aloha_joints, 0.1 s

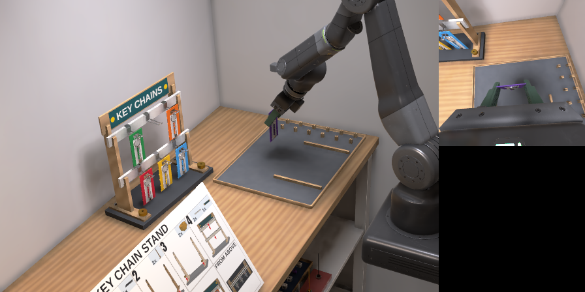R joints 17 32 98 23 19 -35, 563 -186 169, 56 -3 -83, -5 -100 1, 51. Torso joints 489. Base. Camera -242 1352 1107, 47 -72 -51, -86 -51 -8
[0.296, 0.552, 1.703, 0.409, 0.335, -0.604, 0.46, 0.489, 0.000, 0.000, 0.000]

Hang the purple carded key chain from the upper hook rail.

[0.146, 0.550, 1.702, 0.179, 0.307, -0.249, 0.37, 0.489, 0.000, 0.000, 0.000]
